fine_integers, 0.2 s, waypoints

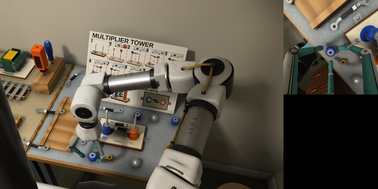R 350 23 32, -1 0 -100, 39 -92 0, 53, tips 0 -33 199, 29 17 199, -28 17 199. Base. Camera -75 -163 870, 67 5 -74, 17 -98 9
34993,2343,3202,-30763,-6326,109,5312,0,-3277,19924,2871,1687,19934,-2830,1659,19940,0,0,0

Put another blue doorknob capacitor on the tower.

34980,2394,1919,-30780,-6330,-64,4456,0,-2871,19924,2462,1427,19935,-2426,1356,19940,0,6,-1
